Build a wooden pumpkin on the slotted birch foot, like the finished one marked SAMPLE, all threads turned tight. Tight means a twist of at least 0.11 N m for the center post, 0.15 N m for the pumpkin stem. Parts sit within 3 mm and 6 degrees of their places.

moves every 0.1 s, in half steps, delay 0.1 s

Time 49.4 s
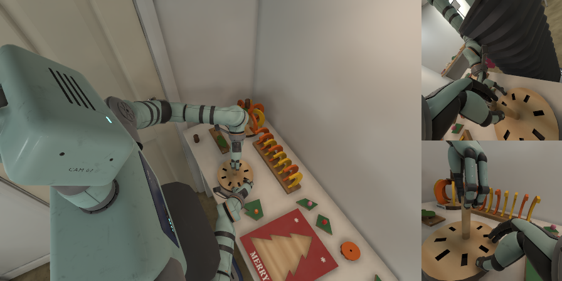C554 R507728353482578560590489541042t513512605i518566605m503567605e480682246 L503709368499600500478499598021t514477605i520444605m505444606e430659400

Rt493498499 L498498499501386498500
L498498499501386498500e413538455
L500498497500386497500t499498500i500501500m500503499e427550428
L501498496500386497500t499495500i500504500m500506499e445562398
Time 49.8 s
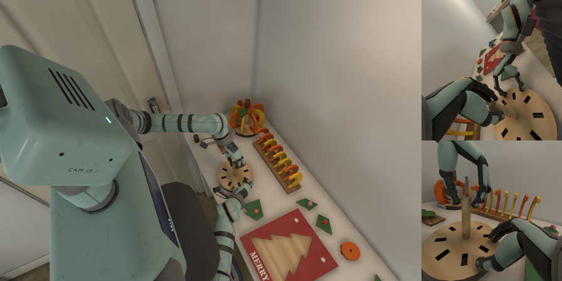C554 R507728353482578560590489541042t513512604i518566605m503567605e479682246 L503709368499600500411499546021t513477605i520444605m505444606e412667389

L502496497501386498500t499495500
L501498498503402500500t500495500i500504500m500504500
L501498498503430500500t500498500i501500500m500501500
L501498498502478501500t501494498i500501499m500503498
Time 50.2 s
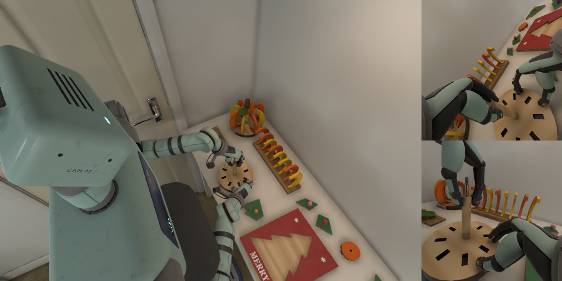C554 R507728353482578560590489541042t513512604i518566605m503567605e479682247 L503709368500600499403500476014t512474605i520448605m505447606e408679365

L500498500502530501500t502489496i499503498m500505497
L502500501500574500500t502489496i499504499m500506497
L502498501500602500500t501491497e516438629
L502498501500612500500t500490497
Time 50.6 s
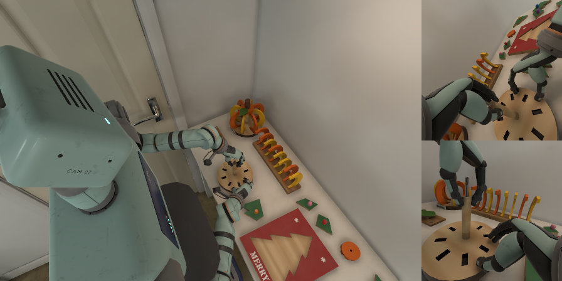C554 R507728353482578560590489541042t513512604i518566605m503567605e479682246 L503709368500600501403500524011t514472604i520449605m505448605e409671383

L503498500499616502500e559436597
L504498501499616502500
L504498501497616500500e588464541
L503496500497616500500
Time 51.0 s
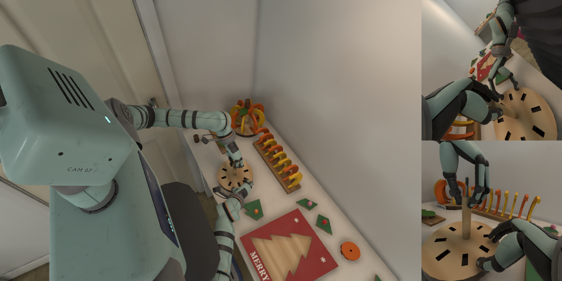C554 R507728353482578560590489541042t513512604i518566605m503567605e479682246 L503709369500600501457499590011t514472604i520449605m505448605e424659399

Rt494498500 L502496497499618502500
L502498497500618500500t498491497
L502498497500618500500
L504496495502618501500e596480478
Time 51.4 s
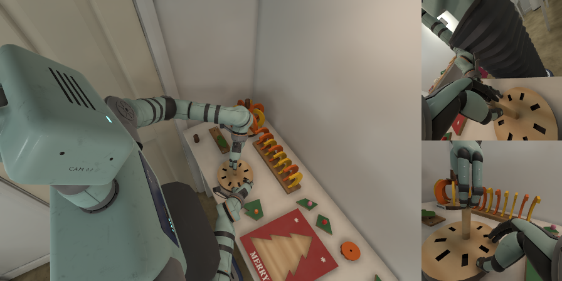C554 R507728353482578559590489541042t513512604i518566605m503567605e479682246 L503709369501600500543500590011t514472604i520449605m505448605e446653401

L502496497502616501500
L501496496502598501500
L501496496502574501500
Rt495498500 L501496496500544500500t497490497
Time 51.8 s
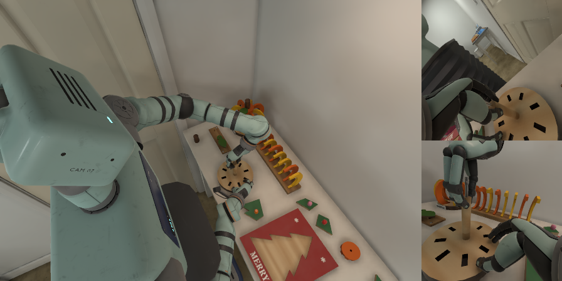C554 R507728353482578560590490542042t513512604i518566605m503567605e479682246 L503709369500600500592500539011t514472604i520449605m505448605e460649397

hold
L500498497
Rm500501500
Lt497492498m500504499
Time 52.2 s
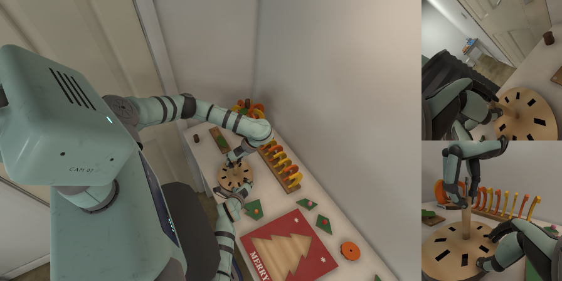C554 R507728353482578559590489542042t513512604i518566605m503567605e480682246 L503709369500600500594500533011t514472604i520449605m505448605e461649396

L500496497500500500500t499497499i500501499m500502499
L500496497500496500500t500501500i500499500m500499500
Rm499500500 L500498497500476500500
L500498497500454500500t500501500i500498500m500498500
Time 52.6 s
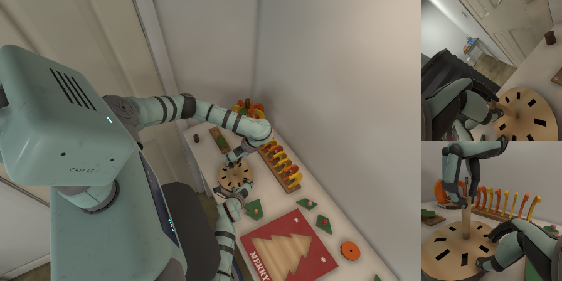C554 R507728353481578559590490542042t513512604i518566605m504567605e480682246 L503709368500600500591500540014t514474605i520447605m505447605e460649397

L498498499500426500500t500502500i500498500m500498500
L498498499500400500500t500502500i500497500m500498500e434524517
Rt494499500 L497498500500388500500t500502500i500499500
L497498500500384500500
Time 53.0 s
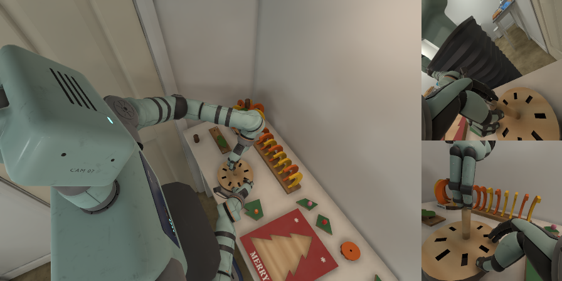C554 R507728353481578559590490542042t513512604i518566605m504567605e480682246 L503709368500600500544500590019t514476605i520445605m505445605e447654400

L499498502500384500500
L499498502498386499500e397528495
L498498499500386497500i500499500m500499500
L498498499501384498500t499501500e403528475
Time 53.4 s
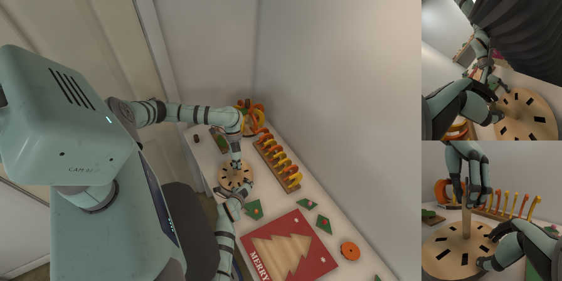C554 R507728353481578559590490542042t513513604i518566605m503567605e480682246 L503709368499600500458499591019t514477605i520445605m505445605e425659400

Rm499499501 L498498499500384500500e414536458
Rt494498500 L500498497498386499500t499498500m500501500e427550435
L501498496501386498500t499495500i500503500m500504500
L502498497501386498500t500495500e465572373
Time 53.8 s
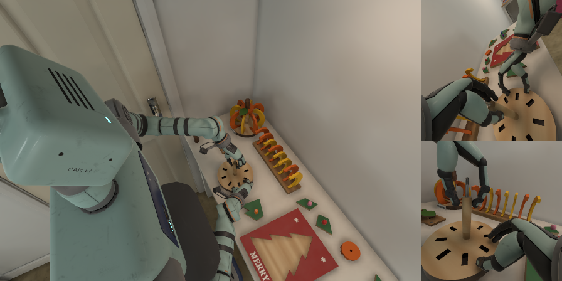C554 R507728353482578559590489542042t513513605i518566605m503567605e480682246 L503709368499600499403499526018t513476605i520445605m505445605e410669386

Rt494497500 L503496500501402498500t500495500i500504500m500499500
L500496500503428500500t500499500i500504500m500499500
Rm500499500 L500498500503478500500t500498499i500499500m500501499
L500500500503530500500t501494498i499501500m500505499
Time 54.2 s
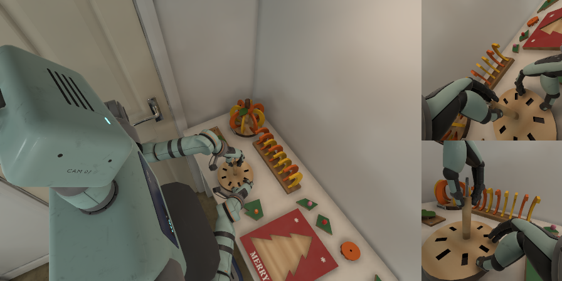C554 R507728353482578560590489541042t513513605i518566605m503567606e479682247 L503709368500600499403500476014t513473605i520448605m505445605e408678367

L502500501502574501500t501491497i499502499
Rm499498500 L502500501502602501500t501490497m500505499e519432632
Rt494496500 L502498501500614500500t500490497i500503499m500505498e539426622
L502498501499616502500t499489497m500506498e560432595
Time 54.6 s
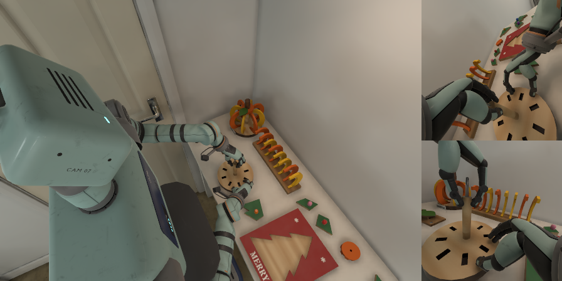C554 R507728353482578560590489541042t513513605i518566605m503567605e480682246 L503709368500600501411500545011t515471604i519449605m505447605e412665392

Rt494496500 L503498502499616502500e576448565
L504496501499616502500t498490497
L504496498497618500500
L502498497497618500500e605480506
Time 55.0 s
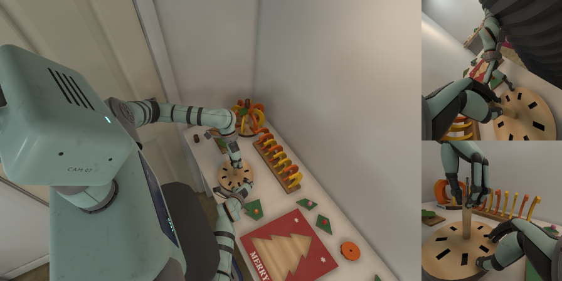C554 R507728353482578560590489541042t514512605i518566605m503567605e480682246 L503709369500600501478499598010t515471604i520449604m505447605e430656402

Rm500499500 L504498495499618502500
L504496495502618501500
L502496494502618501500
L502498494499616502500t496490496
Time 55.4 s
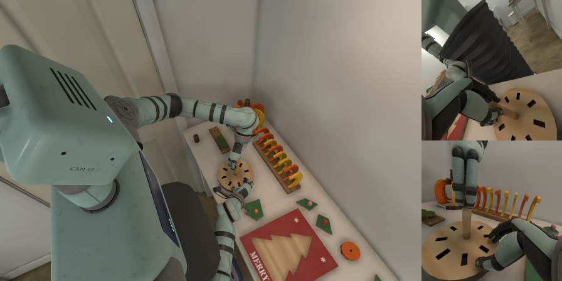C554 R507728353482578559590490542042t514512605i518566605m503566605e480682246 L503709369501600500562499579010t515471604i520450604m505447605e451651401

Rt493497499m500500501 L502498494499598502500
L499496494502574501500
L499498494502544501500
Rm500501501 L499498494500516500500
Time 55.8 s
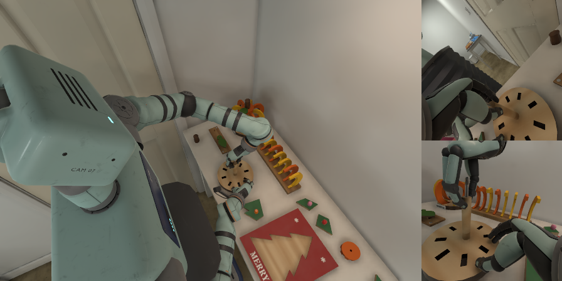C554 R507728353482578559590490542042t514511604i518566605m504566605e480682246 L503709369500600500594500534010t515471604i520449604m506447605e461648397

hold
L499498494500502500500
L500498497500500500500t495490497
Rt493498500m499501501
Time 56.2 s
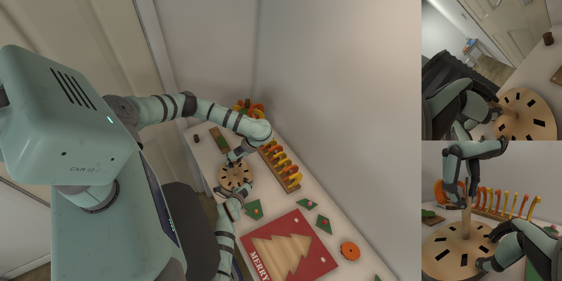C554 R507728353482578559590490542043t514511604i518566605m504566605e480682246 L503709369500600500594500533010t515471604i520449604m506447605e461648397

Rm499502501 L500496497
hold
hold
Rt493499499
